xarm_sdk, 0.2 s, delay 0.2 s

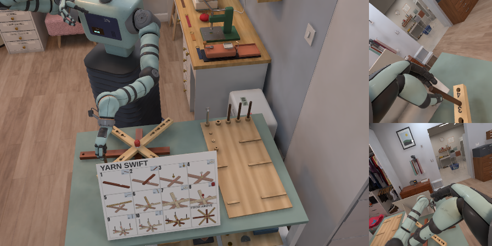R 342 71 499, -2 91 -42, 100 4 4, 81, tips 13 -10 103, 18 89 104, 3 90 105. L 721 337 154, 14 5 -99, -96 -24 -15, 22, tips 13 -22 105, 20 -55 105, 5 -59 106. Base. Camera 1385 941 1185, -65 -26 -72, -36 93 -1
right.set_servo_cartesian([342.1, 71.4, 498.8, 174.5, -65.3, 97.0])
right.set_gripper_position(850)
right.move_thumb(12.6, -10.3, 103.3)
right.move_index(17.8, 89.0, 104.3)
right.move_middle(3.4, 89.6, 105.3)
left.set_servo_cartesian([721.3, 337.0, 154.1, -171.4, 0.9, -75.9])
left.set_gripper_position(228)
left.move_thumb(12.7, -22.5, 104.7)
left.move_index(20.1, -54.9, 105.0)
left.move_middle(5.0, -58.5, 105.7)
base.move(0.0, 0.0, 0.0)

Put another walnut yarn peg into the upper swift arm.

right.set_servo_cartesian([341.9, 71.6, 498.8, 174.5, -65.2, 97.0])
left.set_servo_cartesian([721.0, 336.9, 157.1, -171.4, 0.9, -75.9])
left.set_gripper_position(266)
left.move_thumb(12.8, -20.7, 104.7)
left.move_index(20.1, -57.8, 105.0)
left.move_middle(5.0, -58.2, 105.7)
